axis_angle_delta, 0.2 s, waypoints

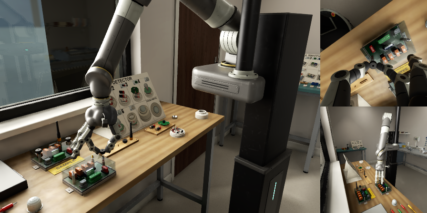R 296 486 101, 2 5 -100, 40 91 5, 16, tips 0 -22 175, 30 100 175, 0 17 178, -30 102 173. Base. Camera -462 858 550, 71 -62 -32, -66 -75 1

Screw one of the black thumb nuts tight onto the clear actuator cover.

position: 0.0 0.0 0.0; rotation: 0.98 0.16 -0.08 0.1; gripper: 0.2; thumb: 0.0 1.6 -0.6; index: 0.0 0.0 0.0; middle: 0.0 -2.6 -1.2; ring: 0.0 -0.4 0.2
base: 0.0 0.0 0.0
